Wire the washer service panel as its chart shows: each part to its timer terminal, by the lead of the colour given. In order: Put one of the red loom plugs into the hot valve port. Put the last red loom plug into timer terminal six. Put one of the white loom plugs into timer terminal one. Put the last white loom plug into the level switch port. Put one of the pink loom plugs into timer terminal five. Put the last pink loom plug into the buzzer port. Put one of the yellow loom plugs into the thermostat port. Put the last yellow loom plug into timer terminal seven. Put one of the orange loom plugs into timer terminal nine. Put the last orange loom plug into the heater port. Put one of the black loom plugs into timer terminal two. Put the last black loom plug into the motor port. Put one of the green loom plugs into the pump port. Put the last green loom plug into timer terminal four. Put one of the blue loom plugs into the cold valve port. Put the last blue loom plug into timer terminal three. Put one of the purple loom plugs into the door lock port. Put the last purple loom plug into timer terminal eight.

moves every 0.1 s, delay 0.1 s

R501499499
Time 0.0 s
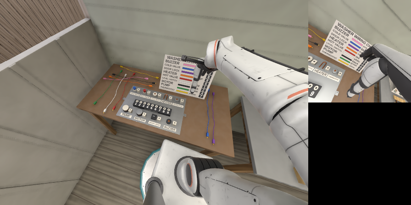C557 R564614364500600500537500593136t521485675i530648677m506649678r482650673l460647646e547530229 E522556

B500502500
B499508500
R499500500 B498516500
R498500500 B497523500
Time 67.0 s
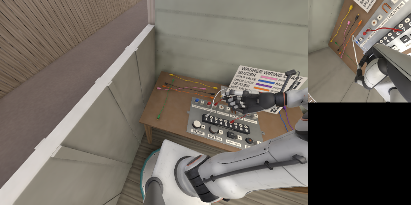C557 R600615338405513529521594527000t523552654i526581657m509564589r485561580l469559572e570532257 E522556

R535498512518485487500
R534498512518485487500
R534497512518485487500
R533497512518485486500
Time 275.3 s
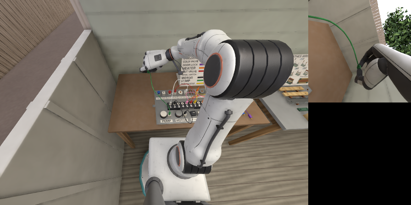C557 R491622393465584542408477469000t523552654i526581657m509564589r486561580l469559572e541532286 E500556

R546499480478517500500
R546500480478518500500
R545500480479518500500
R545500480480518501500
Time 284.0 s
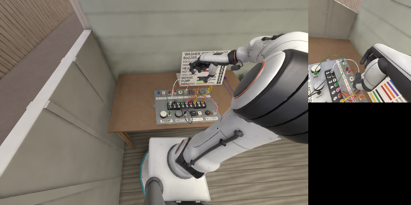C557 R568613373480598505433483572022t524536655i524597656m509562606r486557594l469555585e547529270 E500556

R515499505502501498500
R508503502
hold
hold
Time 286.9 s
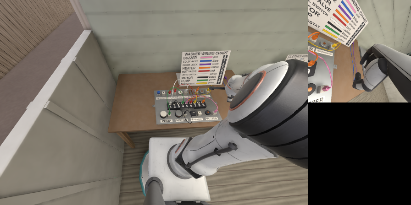C557 R634644358540591494548485587022t524536655i524597656m509562606r486557594l469555585e543529265 E500556

R537523495485521491500
R537523495485522491500
R536523494486523492500
R535522494487523492500
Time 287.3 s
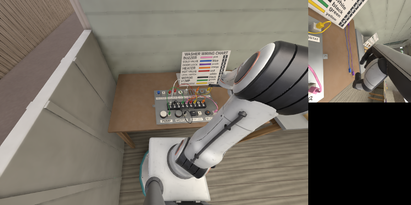C557 R650653354544582463571494570022t524536655i524597656m509562606r486557594l469555585e556533285 E500556

R535521494488522493500
R536521494490523493500
R536522493493523493500
R537523492495523494500
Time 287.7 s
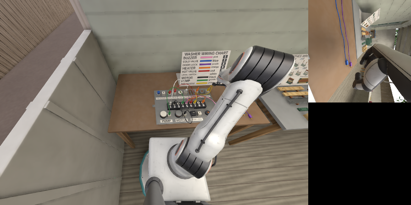C557 R665662350532569435591497542022t524536655i524597656m509562606r486557594l469555585e571548307 E500556

R535524491497522495500
R531525492499518495500
R521525494499511496500
R509523496
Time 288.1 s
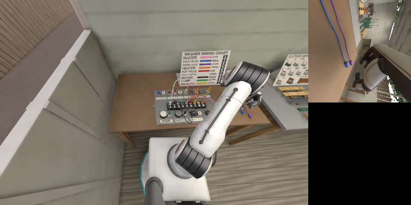C557 R677671346514565425599494513022t524536655i524597656m509562606r486557594l469555585e585570320 E500556

R501515499
R500506500
hold
hold
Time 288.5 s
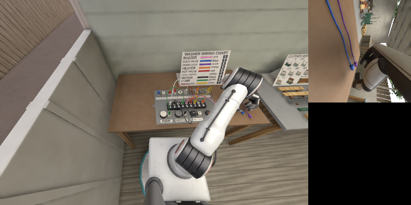C557 R680680345511564424599491507022t524536655i524597656m509562606r486557594l469555585e588577323 E500556

R499499499
R499504498t501505500i501495500
R500511498
R500514498i500495500
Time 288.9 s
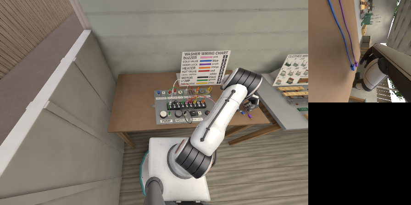C557 R681682345511564424599491507018t524539655i525594657m509562606r486557594l469555585e588577323 E500556

R500513499t500502500i500495500
R500510499i500495500
R499508499t500502500i501495500
R499503499t500503500i501495500
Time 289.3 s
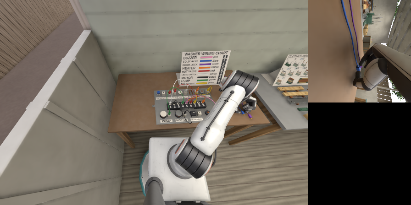C557 R681687345511564424599491507012t525542655i525589657m509562606r486557594l469555585e590581324 E500556

Rt501503500i500495500
Rt502504500i500495500
R499500498500501500500t502504500i500495500
Rt502504501i500494500
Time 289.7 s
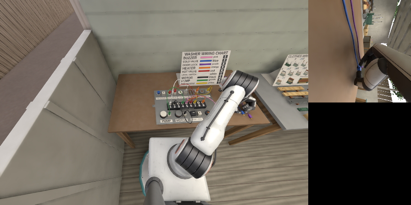C557 R681688345511564424599491507006t522545654i525583657m509562606r486557594l469555585e590581324 E500556

Rt502504501i501494500
Rt502500500i501497499
Rt502509496i502490494m500500498r500500498l501501498
R499498498t504519490i504481487m500499495r500500496l501501496
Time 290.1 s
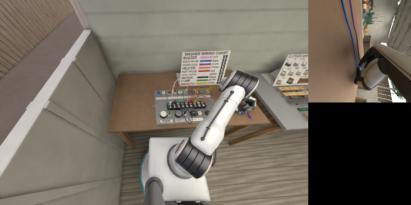C557 R681688345511564424599491507002t523548655i526580658m509562606r486557594l469555585e590581324 E500556

R499492499t505527486i505475483r500500496
R499483499t504524487i505478485m500500495r500500496l501501496
R499479499t503522490i504480488m500500495r500500496l501501496
R499486499t503517493i503483491m500500496r500501496
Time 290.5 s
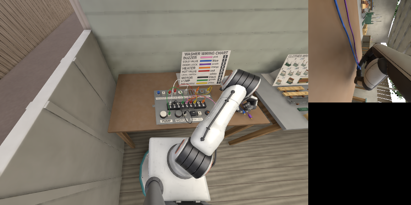C557 R681683345511564424599491507000t523549654i526578656m509562599r486557589l470557579e589579324 E500556

Rt503513495i502487494m500500496r500501496l500501497
Rm500500496r500501496l500501497
Rm500500496r500501496l500501497
Rm500500496r500501496l500501497
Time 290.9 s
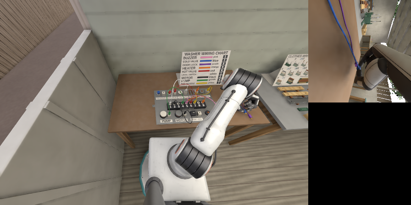C557 R681681345511564424599491506000t523549654i526578657m509561593r486558583l470558575e589577323 E500556

hold
Rm500502498r499502498
hold
R499494501
R499481507502499499500
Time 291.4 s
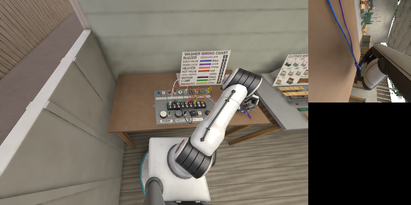C557 R681681345511564424599491506000t523549655i526578657m509563590r486560580l469559573e589577323 E500556

R498469515503498498500
R497463524504498497500i503487492m500501499r500501499
R497462531506497497500i502487493
R498461539507496496500
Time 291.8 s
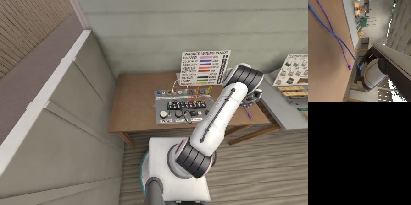C557 R681668354515567427599487509001t524549654i527578657m509564589r486561580l469559572e585573322 E500556

R498461544508495495500
R497461548509495495500
R498462549510495495500t502514493i503487492
R498464548510496495500i503486492
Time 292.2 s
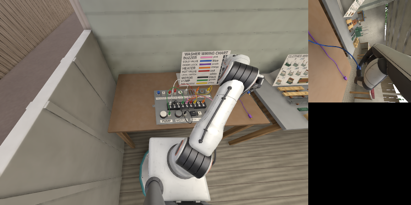C557 R681652375525574438597479514001t524549655i526578657m509564589r486561580l469559572e580570324 E500556

R499463546510496495500t503517492i504483490
R500458543511496494500t503515493i503485491l500501499
R501454538512497494500t503517492i504483490
R502448532513497494500t503520490i504481488
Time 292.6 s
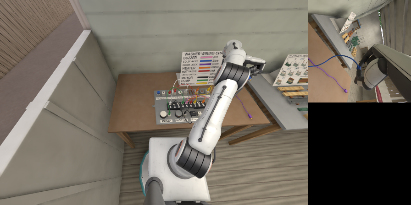C557 R681638393532580449595471515001t523549654i526578657m509564589r486561579l469559572e578574328 E500556

R503445526513498495500t504523488i504478486l501500500
R504442519512498495500t505525486i506476484
R505440513512499495500t505523488i505478486
R505438506512499495500t505525486i506476484
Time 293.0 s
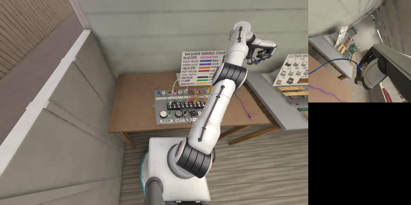C557 R683611408541585468591461511001t523549654i526578657m509564589r486561579l469560572e577575329 E500556

R506437501512499495500t505527485i506474482
R506437496512500494500
R506438493511500495500
R504437491511500495500
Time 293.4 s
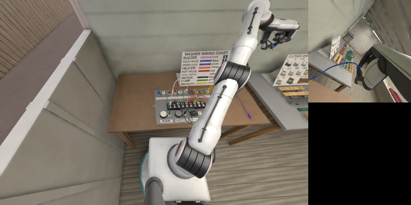C557 R686584409547586483588453503001t523549654i526578657m509564589r486561579l469560572e577572327 E500556

R501439490511500495500
R495438489510499495500
R489439488508497496500
R479441488506496497500e489474486
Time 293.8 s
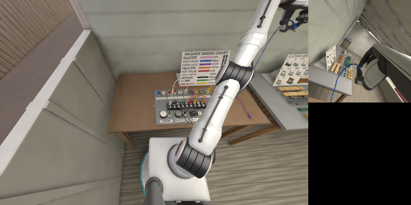C557 R686557406553585497585447497001t523549654i526578657m509564589r486561579l469560572e578572326 E500556

R471448490504495499500i505475483e485473486
R467461492501495501500t505524487i505477485e482469483
R467472493498494502500t504520490i504481488m500500499r499501499l500500499e480469480
R464476494497494502500t504516493i503485491m500501498r499502498l500501499e479471479
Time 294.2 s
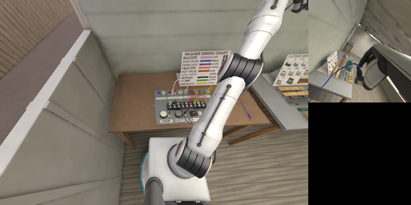C557 R676539403554584504584446500001t523549654i527578657m509564589r486561579l469560572e572560320 E500556

R458480494497493503500t503512494i502488493l500500499e476470476
R450483494495491504500t503514493i502486492m500500501r500501500e474470472
R444488494494489504500r500499501l501499501e473473470
R439493495493487505500t504517492i503484491e473476469
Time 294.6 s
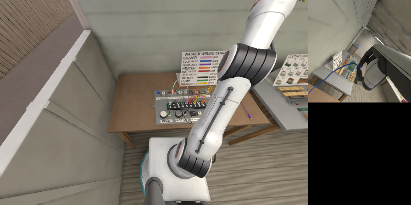C557 R658530401550587505586450513001t523549654i527578657m509565587r485562578l468560571e562546309 E500556

R438496496493487505500t504519491i502482489e475479470
R439497496494487505500t503522489i499480487e478483472
R439499496494486505500t504525487i499478485
R439499496494485505500t505527485i504475483
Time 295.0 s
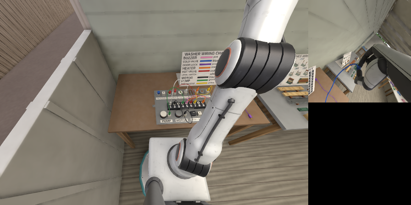C557 R628528400543590505583458537001t523549654i527578657m509565588r485561579l468560571e550536294 E500556

R439499496495485504500t506527485
R438499496495484504500
R439499497495484504500
R439499497495483504500
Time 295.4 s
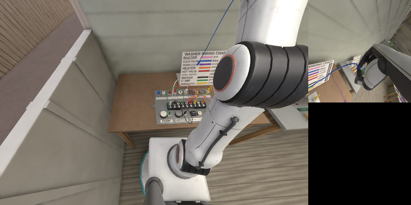C557 R600528399539592507573465558001t523549654i527578657m509565588r485561579l468560571e543531282 E500556

R439500497495482504500
R439499497495482504500
R440499497496482504500
R439499498496481503500
